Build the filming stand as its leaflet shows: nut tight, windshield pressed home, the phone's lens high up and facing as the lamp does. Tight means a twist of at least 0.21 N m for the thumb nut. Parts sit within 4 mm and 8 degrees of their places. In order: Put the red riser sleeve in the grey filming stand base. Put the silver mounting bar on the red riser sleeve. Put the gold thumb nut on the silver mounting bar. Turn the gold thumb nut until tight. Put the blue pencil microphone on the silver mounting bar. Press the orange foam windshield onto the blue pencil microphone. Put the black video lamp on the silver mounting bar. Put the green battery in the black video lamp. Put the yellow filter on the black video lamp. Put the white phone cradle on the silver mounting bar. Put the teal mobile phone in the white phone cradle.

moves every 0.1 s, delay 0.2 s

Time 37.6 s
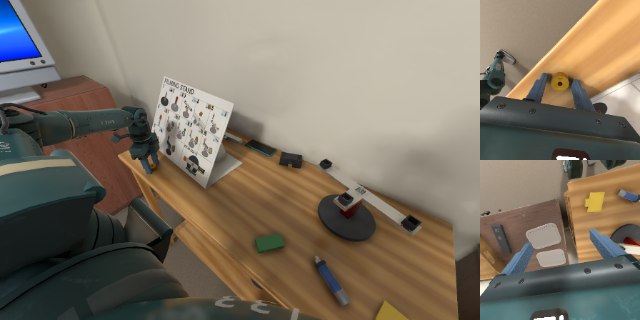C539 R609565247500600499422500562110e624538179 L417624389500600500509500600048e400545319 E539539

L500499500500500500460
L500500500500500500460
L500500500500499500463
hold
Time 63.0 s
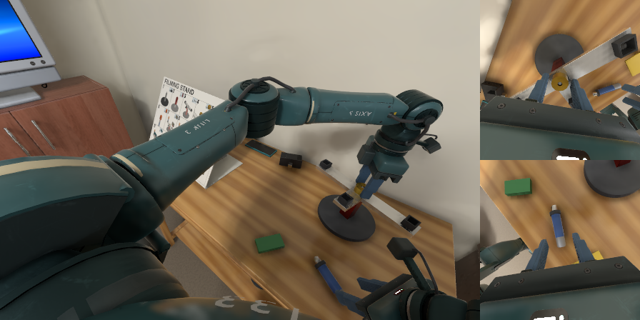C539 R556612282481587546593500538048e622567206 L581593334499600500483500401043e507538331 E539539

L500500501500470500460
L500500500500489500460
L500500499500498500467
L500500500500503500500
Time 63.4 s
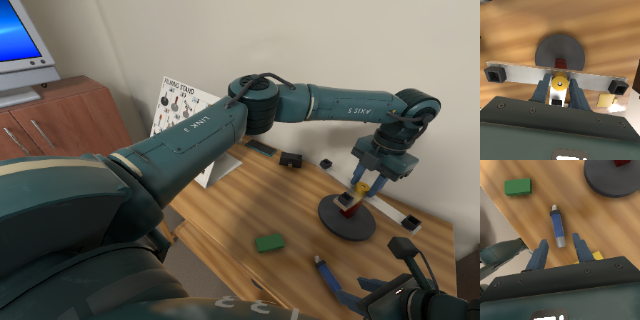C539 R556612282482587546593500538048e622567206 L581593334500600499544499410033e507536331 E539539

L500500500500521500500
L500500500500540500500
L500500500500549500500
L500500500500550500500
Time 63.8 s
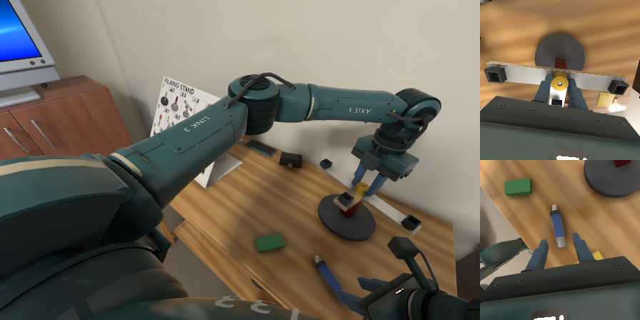C539 R556612282482587546593500538048e622567206 L581593334499600499527499404031e507536331 E539539

L500499500499550500500
L500499500499551500500
L500499501499551500500
L500499501499551500500
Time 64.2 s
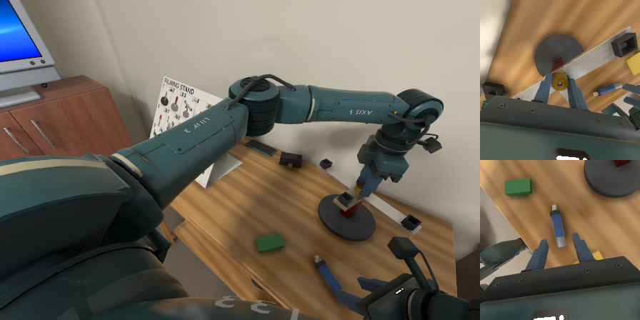C539 R556612282481587546593500538048e622567206 L581593334499600500456500410031e507537331 E539539

L500499501499550500500
L500499501499550500500
L500499501499551500500
L501499501499551500500
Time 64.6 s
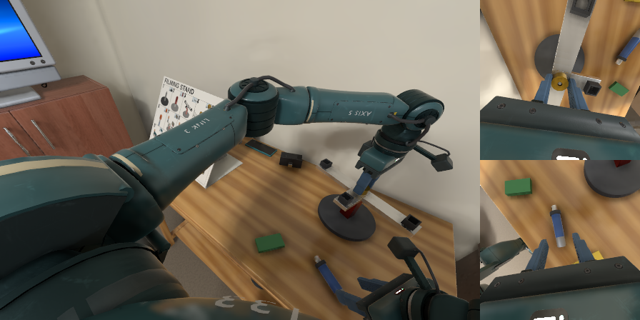C539 R556612282482587546593500538048e622567206 L581593334499600501407500464031e506538331 E539539

L501499501500550500500
L501499501500550499500
L501499501500551499500
L501499501499551499500
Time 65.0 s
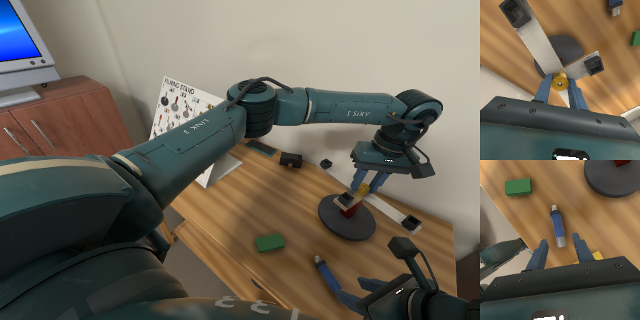C539 R556612282482587546593500538048e622567206 L581593334500600501404500527031e506538331 E539539

L501499500499552500500
L501499500500548500500
L500499500500531500500
L500500500500513500500
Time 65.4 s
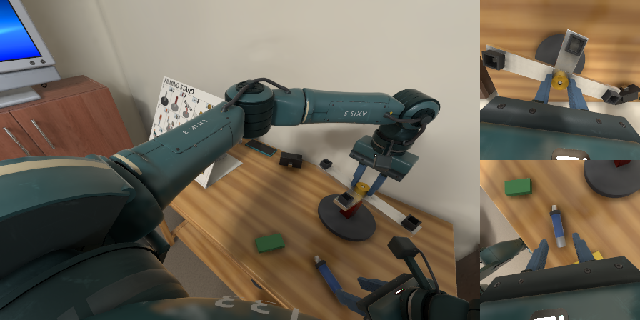C539 R556612282482587546593500538048e622567206 L581593334501600500447500585031e505539332 E539539

hold
hold
L499500500500509500500
L499500500500516500500
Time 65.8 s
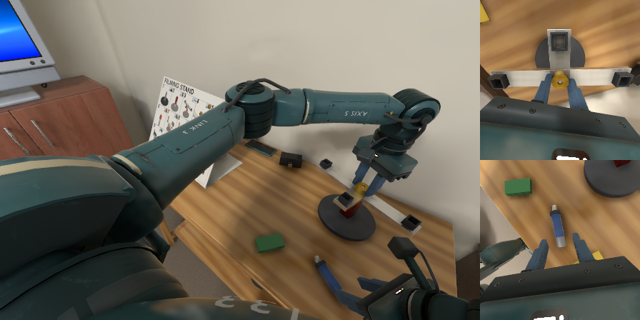C539 R556612282482587546593500538048e622567206 L581593334501600500472500596032e505539332 E539539

L500500500500513500500
hold
hold
L500500500500500500514
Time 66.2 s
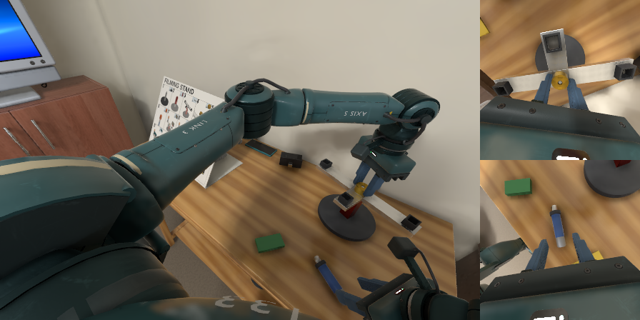C539 R556612282482587546593500538048e622567206 L581593334501600500488500599031e505539332 E539539

L500500500500500500512
hold
hold
L500500500500497500500
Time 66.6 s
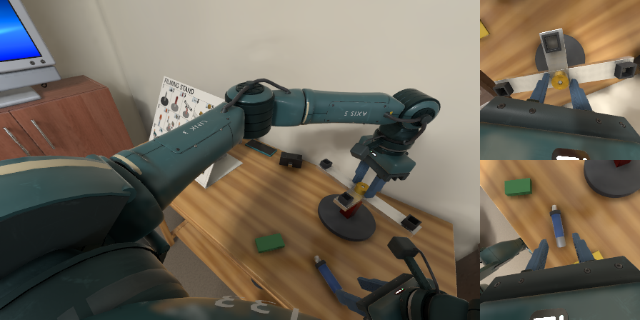C539 R556612282481587546593500538048e622567206 L581593334501600500488500599043e505539332 E539539

L500500500501479500500
L500500500501459500500
L500500500501449500500
L500500500500447500500
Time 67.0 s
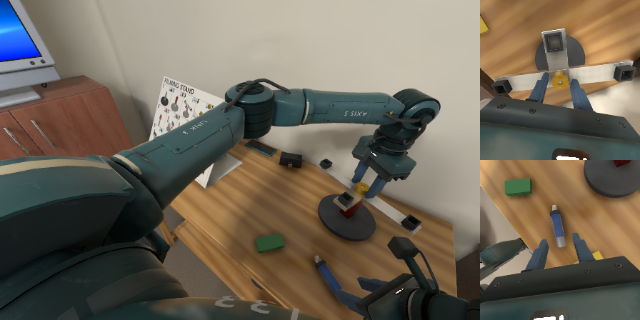C539 R556612282481587546593500538048e622567206 L581593334501600501476500597043e505539332 E539539

L500500500500447500500
L500500500500447500500
L500499500501447500500
L500499500501451500460
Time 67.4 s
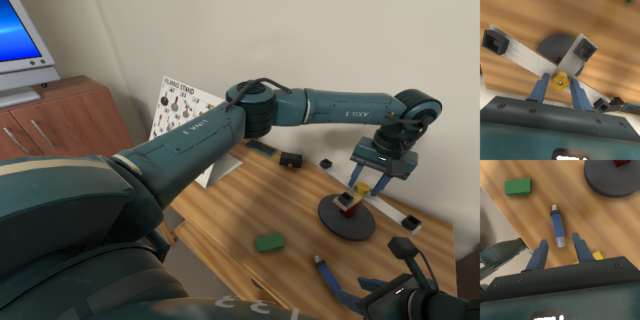C539 R556612282482587546593500538048e622567206 L581593334500600501411500546043e506539331 E539539

L500500500500468500460
L500501500500488500460
hold
hold
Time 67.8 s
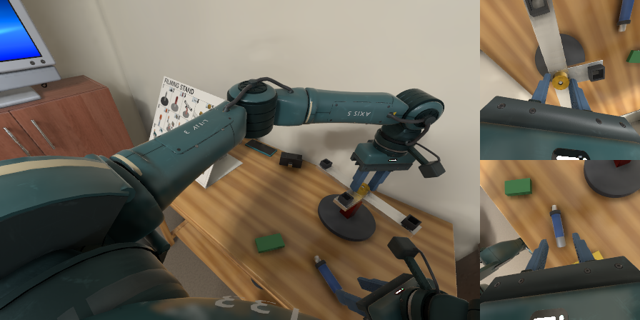C539 R556612282482587546593500538048e622567206 L581593334499600501400499490031e506538331 E539539

hold
L501500500500504500500
L501500500500521500500
L501500500499541500500
L501500500499552500500
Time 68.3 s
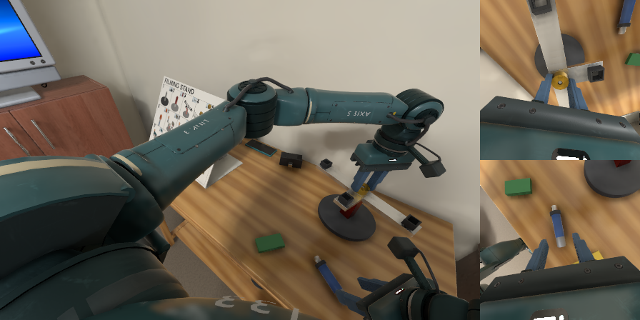C539 R556612282482587546593500538048e622567206 L581593334499600502400499500032e506538331 E539539

L501501500499554500500
L501500500499554500500
L501500500500551499500
L500500500500533500500
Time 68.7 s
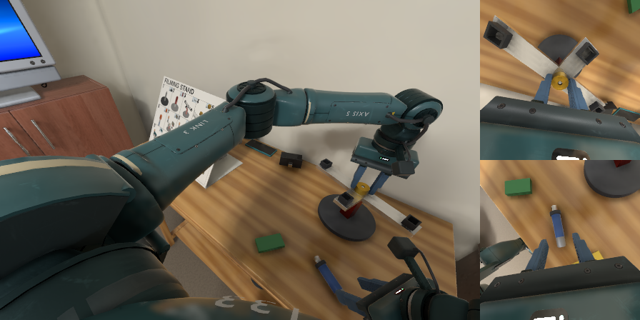C539 R556612282482587546593500538048e622567206 L581593334501600501427500568032e506539332 E539539

L500500500500513500500
hold
hold
R498504502 L500500500500501500515
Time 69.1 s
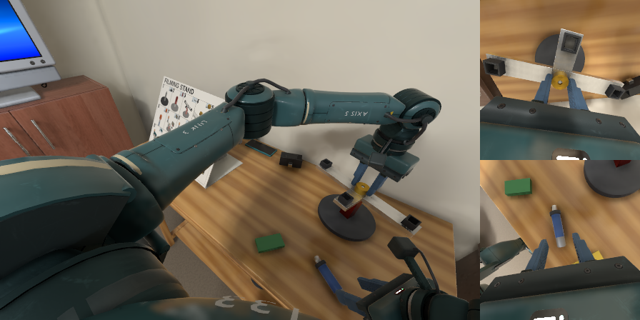C539 R556612282482587546593500538048e622567206 L581593334501600501449500586031e505539332 E539539

R497510504500501500500
R495517508
R494521511500501500490
R494522511 L500499500
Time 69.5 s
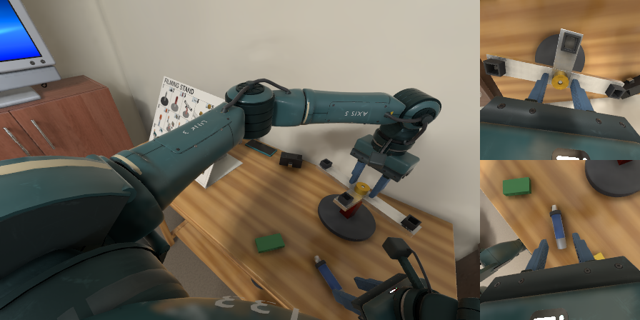C539 R555616284482587547593500537048e621570208 L581593334501600501450500586046e505539332 E539539

R496518509 L500496500
R497512506 L500485500
R498507504 L500475500
L500474500
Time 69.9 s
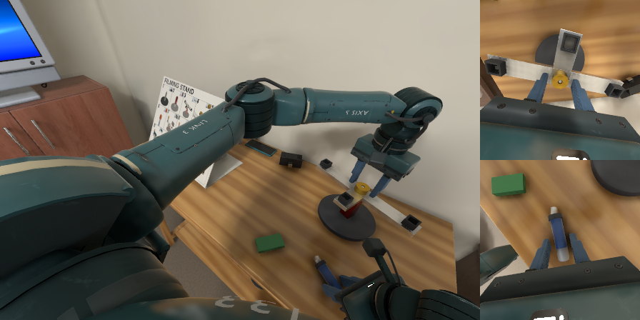C539 R553623288482587546593500536038e618574211 L581590334501600501450500586046e505538332 E539539

L500480499
L500489500
hold
hold
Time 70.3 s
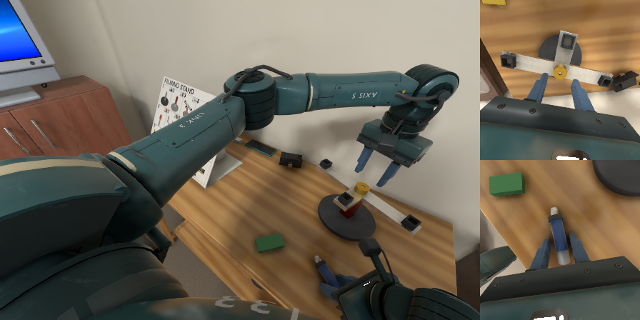C539 R553624288482587547593500536038e618575212 L581582334501600501450500587046e506534331 E539539

R501501500500500500462
hold
hold
hold
hold
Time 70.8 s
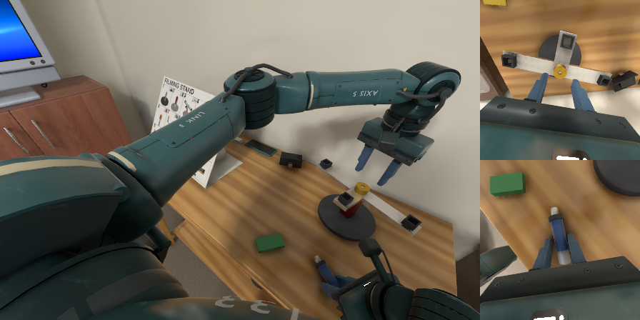C539 R553624288482587547593500536021e618575211 L581582334501600501450500587046e506534331 E539539

hold
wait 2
R500497500 L492497501
R501491499 L481492503e481492512
R502479495500499499500 L465484505
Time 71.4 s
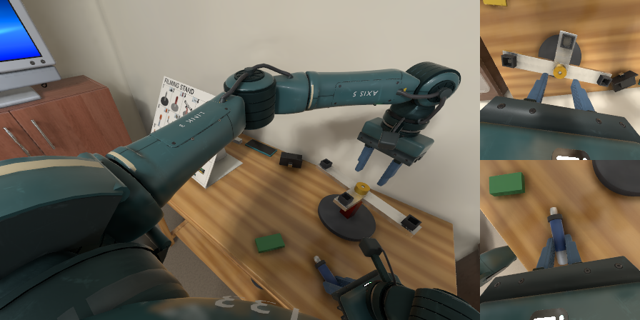C539 R553624288482587546593500536021e618575211 L581582334501600501450500587046e505534332 E539539

R503468492501497497500 L451478506
R505460495502491491500e509473507 L443475508
R505456500503486486500e507466517 L440474508
R504455506504481480500 L439473509
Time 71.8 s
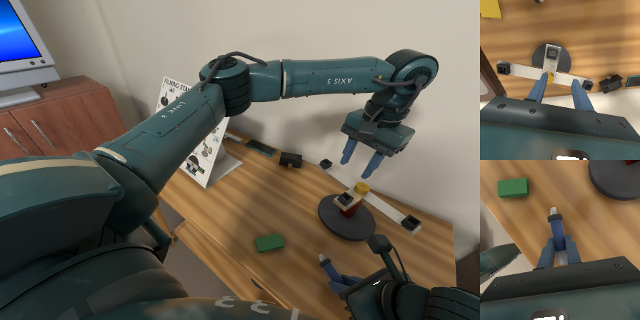C539 R554616286483587547592498538021e620571211 L568576335502600501450500586046e492530338 E539539

R504455511504478477500 L439474508
R503458514505476475500 L440474508
R504461516505476475500 L445476507
R504466518505476475500 L458482505
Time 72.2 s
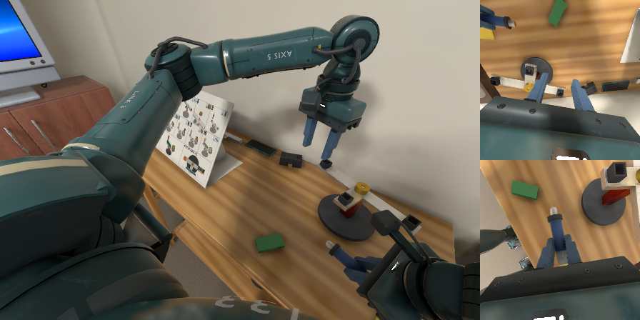C539 R556595289496587549572469563021e621552223 L539564339502600501450500587046e463526345 E539539

R505470520505477476500 L473488504500500501500
R505475522505477476500 L487494502
R505477524505476475500
R505479526505476475500
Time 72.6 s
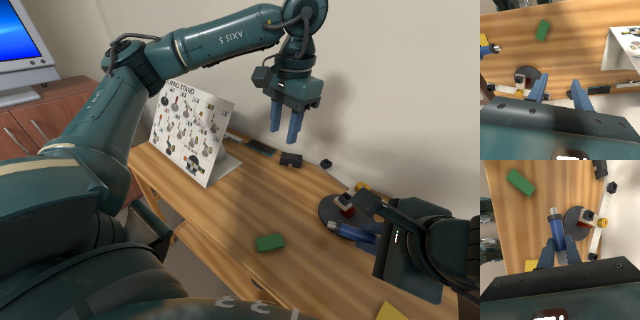C539 R558581296508583556530445578021e619540230 L524557341502600501450500587046e451525345 E539539

R505479529506476476500
R505481532506476476500
R504482535506476475500
R505484537505476475500
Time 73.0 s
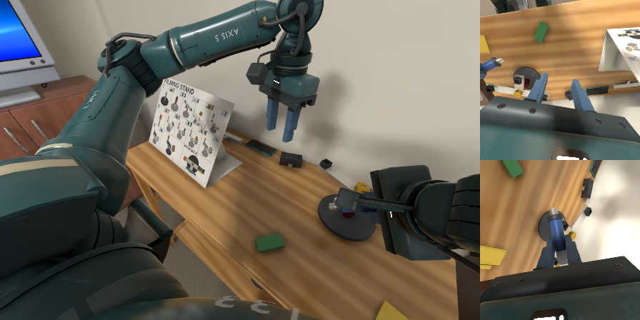C539 R560574306515575564487437577021e617533233 L523557341501600501450500587046e451525345 E539539

R505486539505476475500e493485506
R505489541505476475500 Le499497499
R505493543506476475500
R505498546506476476500
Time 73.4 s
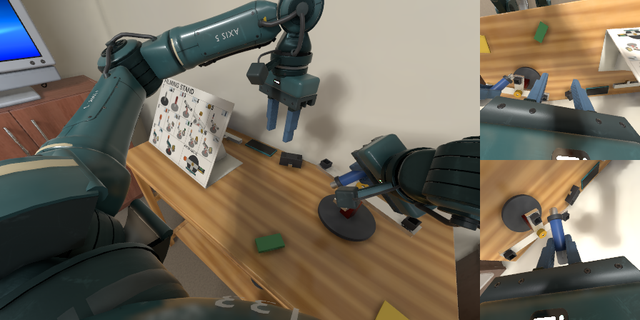C539 R562566324515563576436448556021e613526237 L523557341501600501450500587046e451525344 E539539

R505503547505476476500
R504508547505477476500
R504511546505477476500
R503515538504481480500
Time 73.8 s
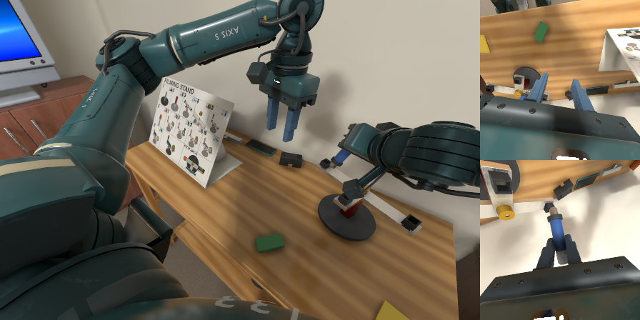C539 R564566344507553585407474525021e609525243 L523556341501600501450500587046e451524344 E539539

R502518527503486486500
R501517514502492493500
R501514505
hold
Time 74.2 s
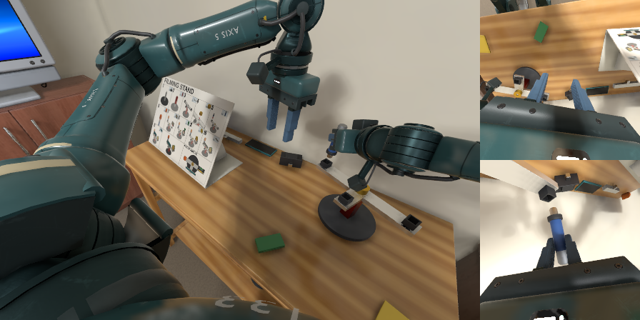C539 R566572358499547588400498500021e605529249 L523557341501600501450500587046e451524344 E539539

hold
hold
hold
R501502501499500500500
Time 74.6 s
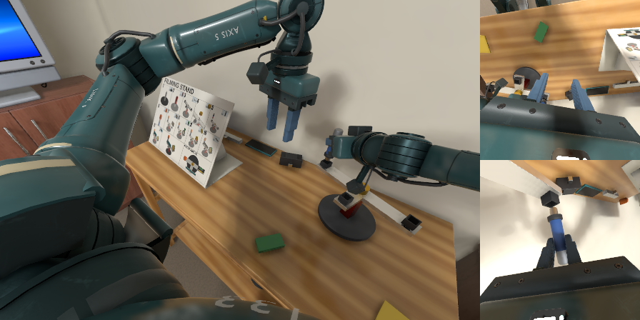C539 R566574359498547588400499499021e605530249 L523557341501600501450500587046e451524344 E539539

R501504502
R501507502
R501510501
R501508501
R500505500
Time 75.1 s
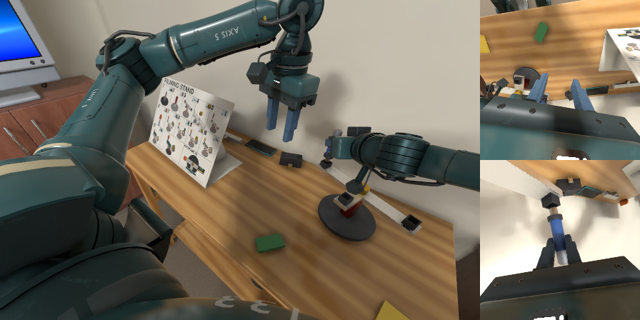C539 R566577360498548588400499498021e605531250 L523557341501600501450500587046e451524344 E539539

R500503500
hold
hold
hold
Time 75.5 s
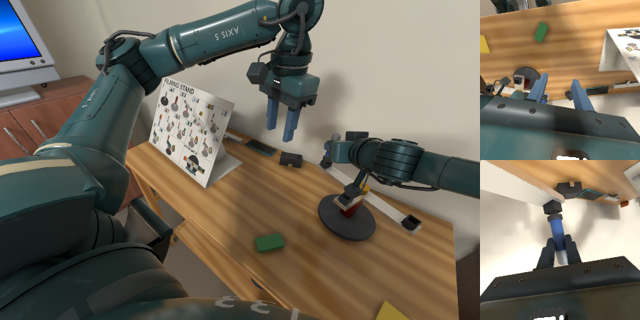C539 R566579360498548588400499498021e605533250 L523557341501600501450500587046e451524344 E539539

R500502500
R500504500
R500505500
R500505500
hold
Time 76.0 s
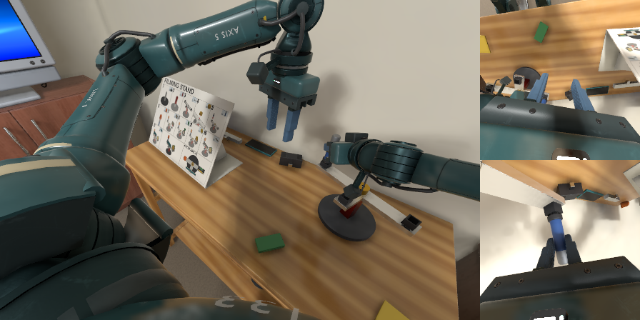C539 R566580360498548588400499499021e605534250 L523557341501600501450500587046e451524344 E539539

hold
hold
R500503500499500500515 L498500501498496498500
L496499502495492495500
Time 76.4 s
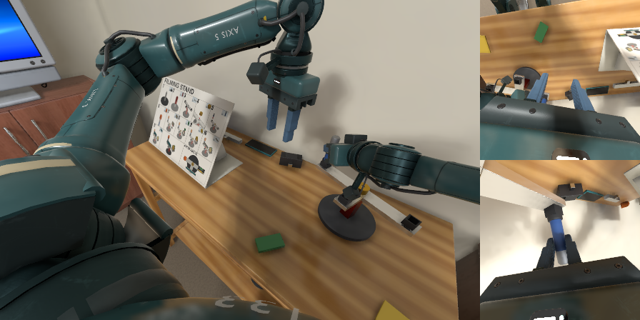C539 R566580360498548588400499498021e605534250 L523557341501600501450500587046e451524344 E539539

L491497504490485491500
L488495505486479487520
R500499498 L486494505484474486500
R500497495 L486494506484472487500
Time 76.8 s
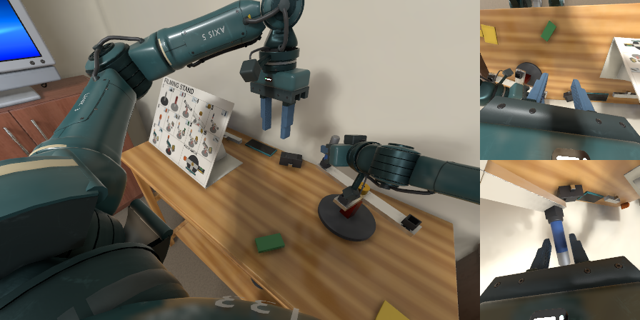C539 R566581360498548588400499498036e605534250 L521556343511599492437513577046e446526344 E539539

R501492486500501501500 L487494506483472489500
R501487477499502502500 L487494506483472490500
R501485471496505508500 L487494506483471491500
R502485470493510515500 L487494507483470493500
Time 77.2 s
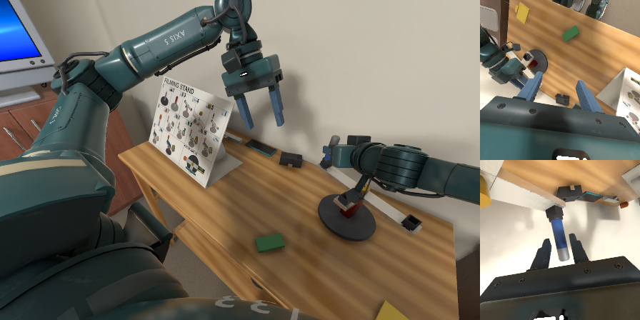C539 R566579355498548587400498499036e607533248 L515553345535591477418542540066e430532340 E539539

R503487472490515521500e508484484 L488494508483470494500
R503489474487518525540 L488494508483470495500
R503490474486519527540 L487495508484470495500
R503490474486520528540 L486495509484469496500
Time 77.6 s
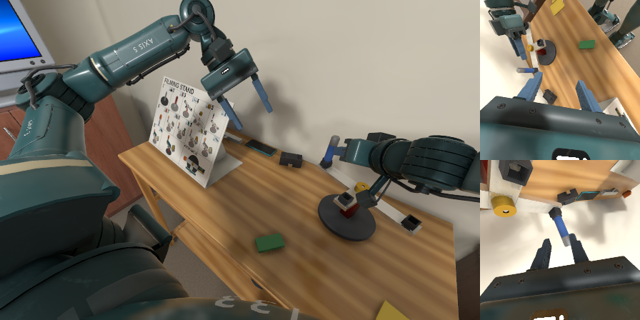C539 R567573342500560580406472521039e612526239 L509550349557579477418555484066e415537333 E539539

R502490475486520528540 L486494510484469496500
R501490475486519527540 L486494510484469497500
R502490475487519527540 L486495511485469497500
R502490474487519527533 L485495512486468497500
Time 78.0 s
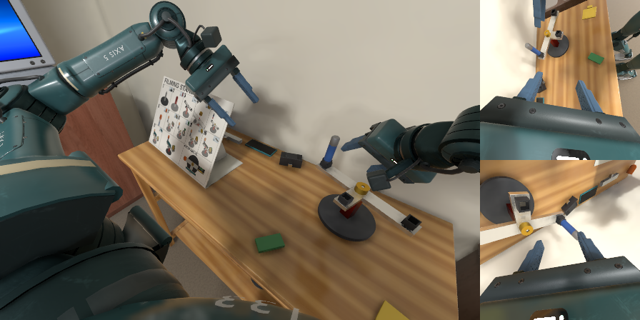C539 R568568331494574567434446553075e615524233 L503548353570570488439550438066e405540325 E539539

R501490474486519527500 L484495512486468497500
R500489475486519527500 L483495512486468497500
R500488476487519527500e508501481 L482495513487467497500
R500488475487519527500e508502480 L481495513488467497500e489507485
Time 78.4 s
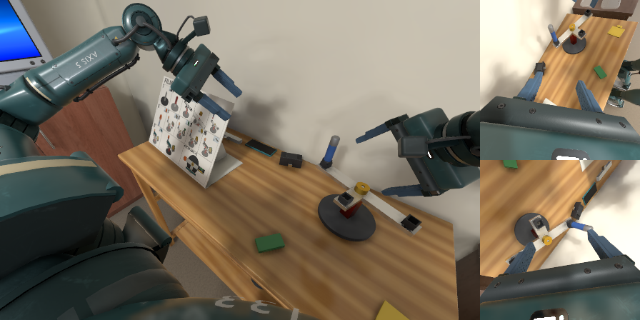C539 R568564320481581555476441577108e619525226 L496546358575566507478535409066e398542317 E539539

R500487475486519527500e508503479 L480494513490467496500
R500487476486519528500e508505477 L478494515491466495500
R500487476487519527500 L476495516492466494500
R500487476487519527500 L474494516493467492500
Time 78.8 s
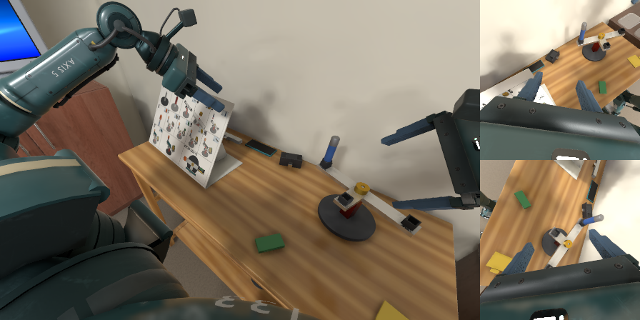C539 R568558309463580548522458588108e622526217 L487544364569565532526520405066e394544311 E539539

R500487477487518526500 L473492516495468490500
R501488479488517525500 L473492516496471489500
R501490484491513519500 L478494513497478491500
R500494490494508512500 L486496508498486494500
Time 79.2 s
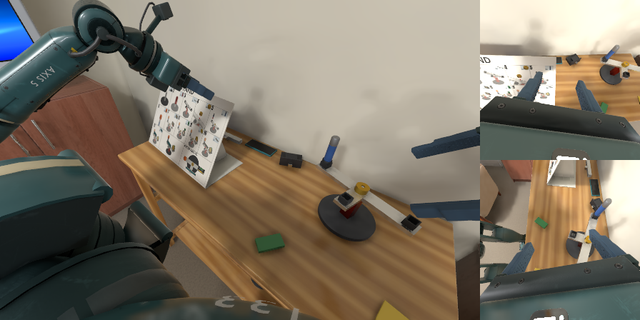C539 R568553301448572546553485584108e624529209 L477541370559561554563507423066e391545306 E539539

R499497496497504505500 L494498504500493497500
hold
R500500500500500500500
L500500500
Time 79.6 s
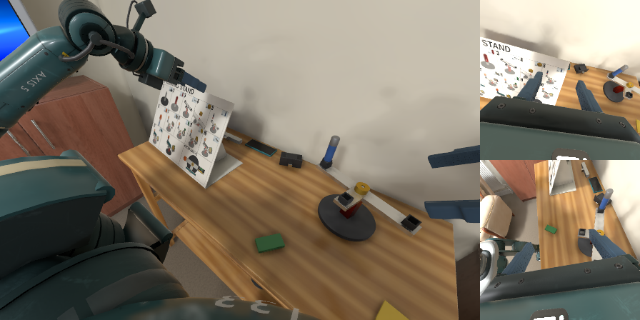C539 R568551297443567547563500577108e625531202 L472539373553557563576500435066e389546302 E539539

hold
B499502499
B499504498
B498507496
B497510493
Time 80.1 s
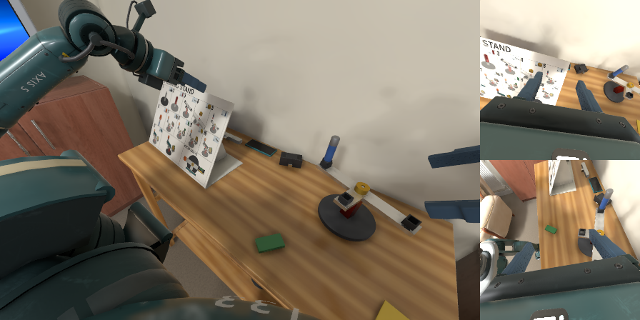C539 R568551297442567547563500578108e625531203 L472539373553557563576500435066e389546302 E539539

B496513491
L499500500 B495515490
B495517489
B494520487
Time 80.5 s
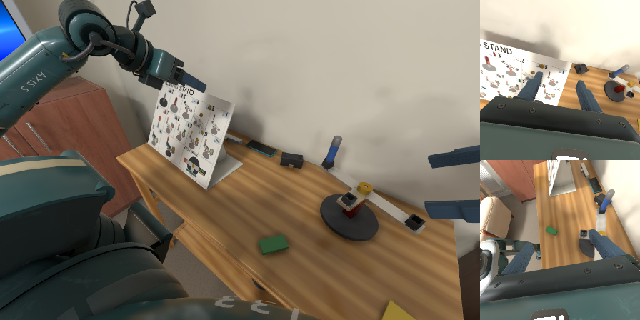C539 R568551297442567547563500578108e625531202 L472539373553557563576500435066e389546302 E539539

B493523485
B492526483
B492528482
B492529480
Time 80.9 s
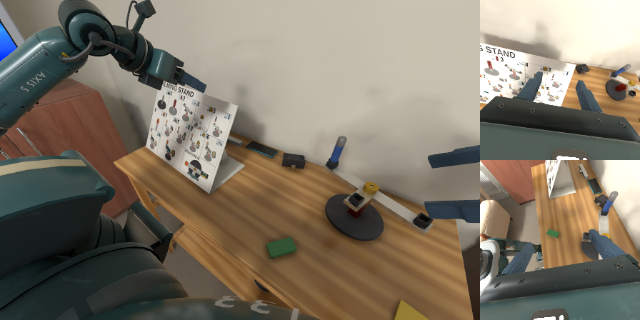C539 R568551297442567547563500578108e627531203 L472539373553557563576500435066e390546301 E539539

B491531479
B490533478
B490535477
B490537476
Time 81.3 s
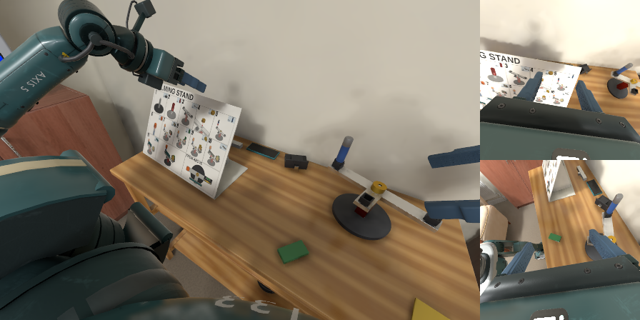C539 R568551297442567547563500578108e625531202 L472539373553557563576500435066e389546302 E539539

B489538475
B489539475
B488539474
B488540473
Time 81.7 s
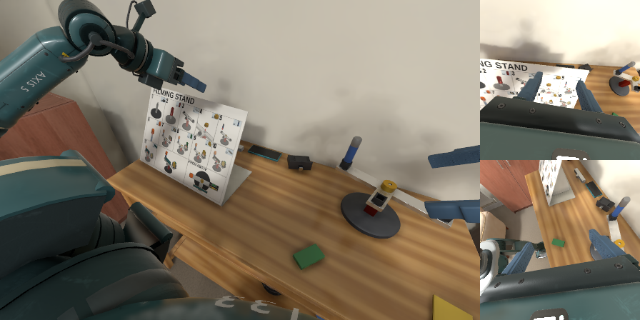C539 R568551297442567547563500578108e627531203 L472539373553557562576500435066e390546300 E539539

B488541473
B489541473
B489541473
B488541473
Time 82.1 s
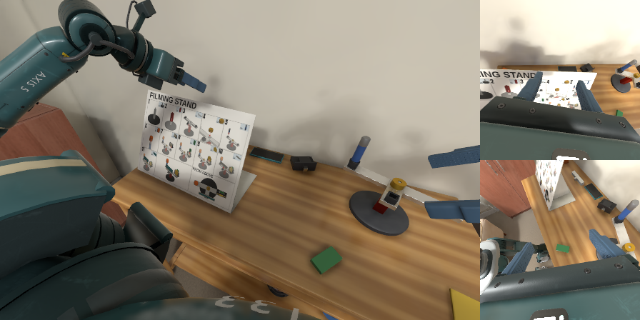C539 R568551297443567547563500578108e625531202 L472539373553557563576500435066e389546302 E539539

B488541473
B488541473
B489540474
B489539474
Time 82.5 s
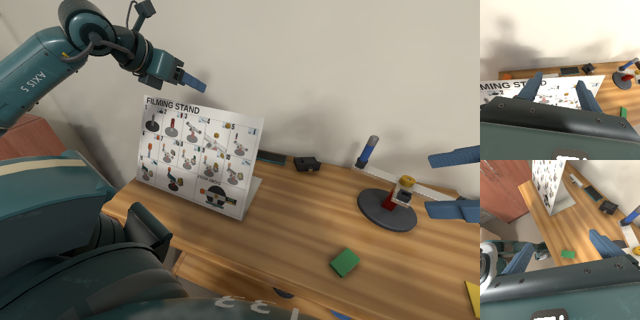C539 R568551297443567547563500578108e625531202 L472539373553557563576500435066e389546302 E539539

B489538475
B489536476
B490534477
B491533478
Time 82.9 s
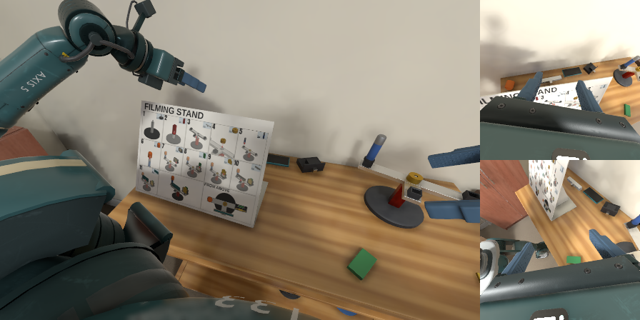C539 R568551297442567547563500578108e627531203 L472539373553557562576500435066e390546300 E539539

B491532479
B491530481
B492527482
B493525483
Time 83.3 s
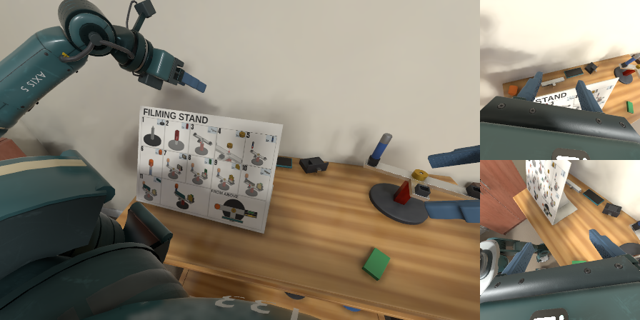C539 R568551297443567547563500578108e625531202 L472539373553557562576500435066e389546302 E539539

B493523485
B494520487
B495517488
B495515490
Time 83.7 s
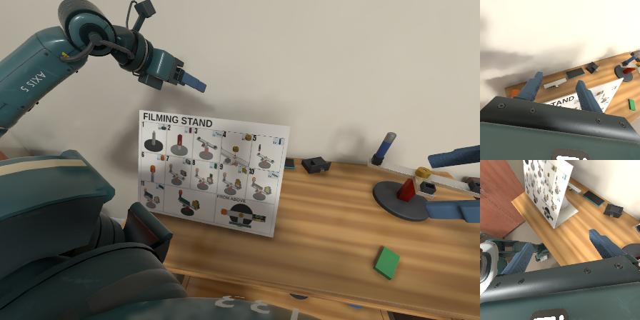C539 R568551297443567547563500578108e625531202 L472539373553557562576500435066e389546302 E539539

B496513492
B497510494
B498507495
hold
